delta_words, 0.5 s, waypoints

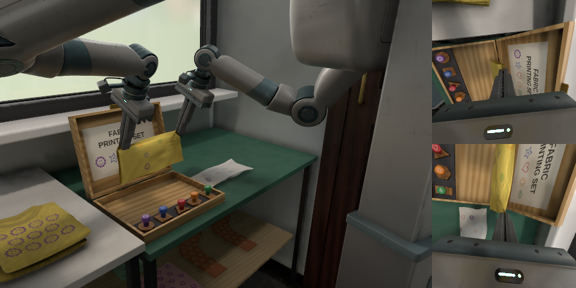R -113 310 1034, -35 92 17, -69 -37 62, 2. L -256 310 865, -28 92 26, -69 -38 61, 2. Base. Camera 502, 1 33 94, 100 -3 0

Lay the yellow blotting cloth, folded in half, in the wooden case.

R left 40 down 52 near 25 tipleft 2 close 2 L left 42 down 53 near 27 tipleft 2 close 2 B500500500
